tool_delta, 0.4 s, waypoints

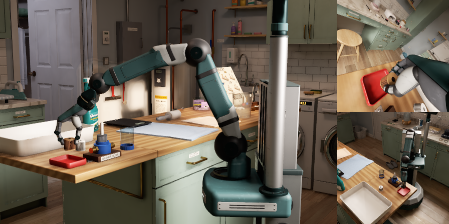R -354 339 1559, 1 100 0, -99 1 11, 31, tips 15 23 124, 21 69 125, 4 69 125. Base. Camera 425, 0 15 99, 100 0 0

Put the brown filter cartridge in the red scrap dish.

R507504522500500499485t502524493i500485495m500490497 B500500500
